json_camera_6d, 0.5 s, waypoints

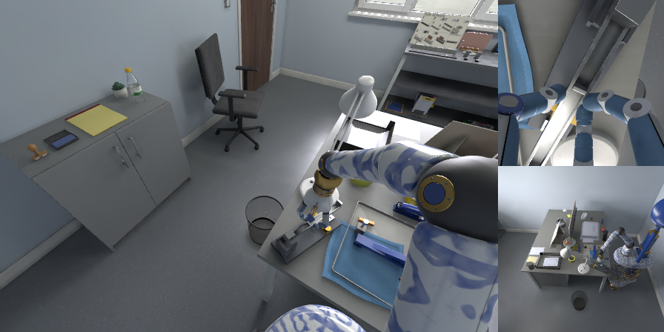R 210 182 726, -5 74 67, -51 -59 62, 12, tips 0 -26 146, 8 6 143, -3 6 145. Base. Head 31 46. Camera 764, 0 -70 -72
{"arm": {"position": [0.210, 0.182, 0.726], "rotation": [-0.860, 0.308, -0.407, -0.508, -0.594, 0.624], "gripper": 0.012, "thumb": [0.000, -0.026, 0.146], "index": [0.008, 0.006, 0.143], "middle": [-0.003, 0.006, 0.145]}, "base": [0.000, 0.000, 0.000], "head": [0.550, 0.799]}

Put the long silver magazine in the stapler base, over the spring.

{"arm": {"position": [0.205, 0.186, 0.736], "rotation": [-0.860, 0.310, -0.405, -0.508, -0.596, 0.622], "gripper": 0.000, "thumb": [0.001, -0.003, 0.135], "index": [-0.007, -0.004, 0.132], "middle": [0.011, -0.015, 0.131]}, "base": [0.000, 0.000, 0.000], "head": [0.549, 0.799]}
